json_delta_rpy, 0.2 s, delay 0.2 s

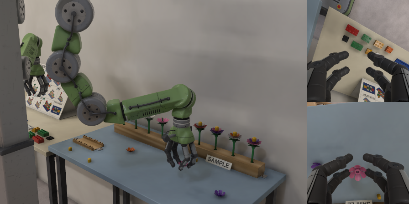R 326 -444 868, 0 -1 -100, 12 99 -1, 19, tips 18 -17 145, 18 18 145, -18 23 147, -18 -25 146. L 333 440 976, 0 0 -100, -38 93 0, 36, tips 18 26 147, 18 -26 147, -18 -25 147, -18 26 147. Base. Camera -650 -1084 1453, 75 59 -29, 62 -78 1

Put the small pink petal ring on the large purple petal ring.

{"right": {"position": {"x": 22.3, "y": 39.9, "z": 10.7}, "rotation": {"roll": 0.4, "pitch": 0.1, "yaw": 2.8}, "grip": 0.14}}
